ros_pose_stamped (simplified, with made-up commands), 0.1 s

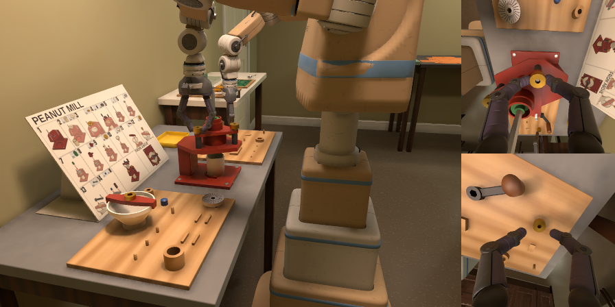R 408 -368 65, 1 0 -100, 35 -94 0, 39, tips 0 -28 146, 0 28 147. L 393 66 181, 0 0 -100, 100 6 0, 20, tips 0 18 145, 0 -18 146. Base. Camera 65 969 478, 23 -90 -37, -97 -24 -2
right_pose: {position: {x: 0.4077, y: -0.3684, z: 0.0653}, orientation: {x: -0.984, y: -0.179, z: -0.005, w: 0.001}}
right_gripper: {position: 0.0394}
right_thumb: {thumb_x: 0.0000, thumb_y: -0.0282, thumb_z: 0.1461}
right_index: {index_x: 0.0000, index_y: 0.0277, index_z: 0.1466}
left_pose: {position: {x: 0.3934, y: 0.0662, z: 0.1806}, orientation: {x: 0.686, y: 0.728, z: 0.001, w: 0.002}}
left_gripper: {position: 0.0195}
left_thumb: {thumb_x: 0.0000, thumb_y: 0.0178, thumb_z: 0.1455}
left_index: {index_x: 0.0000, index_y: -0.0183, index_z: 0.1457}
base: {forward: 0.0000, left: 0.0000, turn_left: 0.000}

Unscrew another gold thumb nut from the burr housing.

right_pose: {position: {x: 0.4074, y: -0.3685, z: 0.0652}, orientation: {x: -0.984, y: -0.179, z: -0.005, w: 0.001}}
right_gripper: {position: 0.0396}
right_thumb: {thumb_x: 0.0000, thumb_y: -0.0280, thumb_z: 0.1461}
right_index: {index_x: 0.0000, index_y: 0.0287, index_z: 0.1468}
left_pose: {position: {x: 0.3927, y: 0.0650, z: 0.1813}, orientation: {x: 0.501, y: 0.866, z: -0.001, w: -0.003}}
left_gripper: {position: 0.0050}
left_thumb: {thumb_x: 0.0000, thumb_y: -0.0081, thumb_z: 0.1326}
left_index: {index_x: 0.0000, index_y: 0.0177, index_z: 0.1263}
base: {forward: 0.0000, left: -0.0001, turn_left: 0.000}
